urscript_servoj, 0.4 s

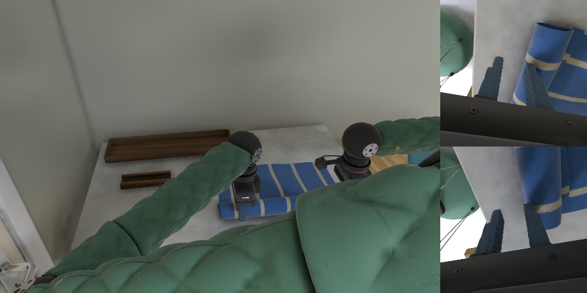R joints 56 30 -86 118 -122 92 5, 541 22 54, 0 0 -100, 99 -13 0, 28. L joints 29 58 -51 122 57 -91 -44, 579 307 54, 0 0 -100, 99 -13 0, 28. Torso joints 846. Base. Camera -28 496 714, 80 -18 -57, -23 -97 -2
servoj([0.9798, 0.5163, -1.5020, 2.0677, -2.1371, 1.6109, 0.0803]) # right
rq_move(190) # right
servoj([0.5111, 1.0065, -0.8833, 2.1274, 1.0003, -1.5923, -0.7740]) # left
rq_move(189) # left
set_torso([0.846])
set_base([0.000, 0.000, 0.0000])

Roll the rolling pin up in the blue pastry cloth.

servoj([1.0131, 0.5143, -1.4745, 1.9684, -2.0947, 1.5835, -0.0140]) # right
servoj([0.5835, 0.9296, -0.8874, 2.0127, 1.0096, -1.6243, -0.8299]) # left
set_base([0.000, 0.000, -0.0002])
